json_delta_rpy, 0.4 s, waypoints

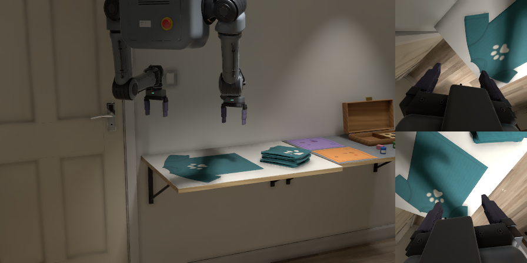R 521 -58 236, 0 0 -100, 0 -100 0, 94. L 432 330 257, 0 0 -100, 0 -100 0, 94. Base. Camera -1748 -1051 726, 86 45 -21, 46 -89 -1

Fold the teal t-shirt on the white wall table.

{"right": {"position": {"x": 0.3, "y": -0.1, "z": 0.3}, "rotation": {"roll": 0.1, "pitch": -0.1, "yaw": 0.0}}, "left": {"position": {"x": 0.4, "y": -0.1, "z": 0.0}, "rotation": {"roll": 0.1, "pitch": 0.1, "yaw": 0.0}}, "base": {"forward": 45.0, "left": -96.2, "turn_left": 14.7}}
